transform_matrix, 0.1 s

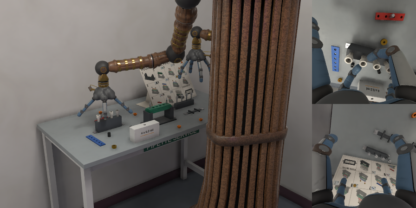R 665 -9 202, 0 0 -100, 0 100 0, 195, tips 0 -110 179, 109 0 179, 0 109 179, -109 0 179. L 390 625 86, 0 0 -100, 100 -9 0, 32, tips 0 26 163, 146 0 157, 0 -25 162, -146 0 157. Base. Camera -1631 800 909, 91 -21 -35, -23 -97 -1
right matrix: -1.000 0.000 -0.002 0.665 0.000 1.000 -0.001 -0.009 0.002 -0.001 -1.000 0.202; gripper: 0.195; thumb: 0.000 -0.110 0.179; index: 0.109 0.000 0.179; middle: 0.000 0.109 0.179; ring: -0.109 0.000 0.179
left matrix: 0.093 0.996 -0.003 0.390 0.996 -0.093 0.000 0.625 0.000 -0.003 -1.000 0.086; gripper: 0.032; thumb: 0.000 0.026 0.163; index: 0.146 0.000 0.157; middle: 0.000 -0.025 0.162; ring: -0.146 0.000 0.157
base: 0.000 0.000 0.000

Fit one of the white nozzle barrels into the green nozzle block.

right matrix: -1.000 0.000 -0.001 0.665 0.000 1.000 0.000 -0.009 0.001 0.000 -1.000 0.202
left matrix: 0.093 0.996 -0.002 0.389 0.996 -0.093 0.002 0.626 0.002 -0.002 -1.000 0.086; gripper: 0.030; thumb: 0.000 0.023 0.163; middle: 0.000 -0.023 0.162
